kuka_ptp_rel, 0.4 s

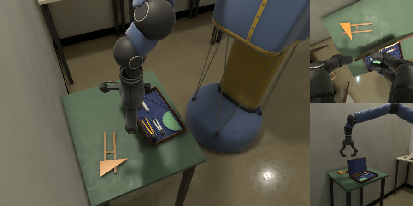R joints 122 -1 -129 75 -61 40 -63, 875 92 196, -1 -2 -100, -67 -74 2, 42, tips 0 -34 159, 15 32 160, -15 31 160. Torso joints 574. Camera 1141 470 844, -43 -45 -78, -75 66 2

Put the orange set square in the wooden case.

PTP_REL {A1 -7.03, A2 -2.08, A3 0.15, A4 -10.94, A5 -3.07, A6 -2.91, A7 -30.97}
GRIP(42.0)
